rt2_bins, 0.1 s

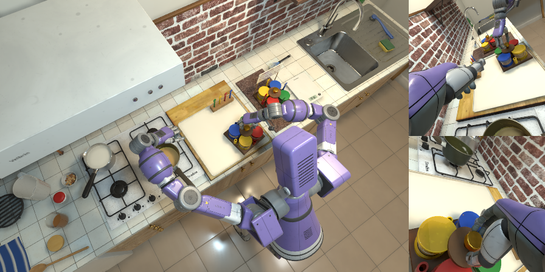R 474 -96 142, 0 -1 -100, 66 75 -1, 40, tips 14 18 124, 24 73 126, 6 73 125, -10 41 61. L 558 333 299, 0 -10 -100, -31 95 -9, 0, tips 65 -95 80, 23 -80 105, 5 -84 111, -13 -79 106. Base. Camera 96 435 1411, 33 -21 -92, -53 -85 1

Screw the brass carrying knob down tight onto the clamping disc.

0 129 128 128 128 129 167 151 128 128 128 128 128 128 128 128 128 128 127 129 128 128 128 128 128 128 255 128 128 128 128 128 128 128 128 128 128 128 128 128 128 128
